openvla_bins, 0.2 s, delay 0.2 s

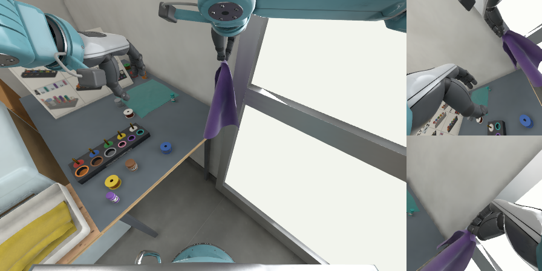R 46 -201 390, -1 37 93, 32 -88 35, 0, tips 12 50 120, 19 47 123, 3 54 125. L -163 -121 350, 2 37 93, -24 90 -36, 57, tips 14 -10 124, 22 -83 126, 4 -83 125. Base. Head 0 50. Camera 518, 0 -64 -77

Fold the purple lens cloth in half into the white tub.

118 120 134 127 125 122 0 128 128 128 128 128 128 128 128 128 117 129 130 128 128 128 153 128 128 128 128 128 128 128 128 128 128 128 128 128 128
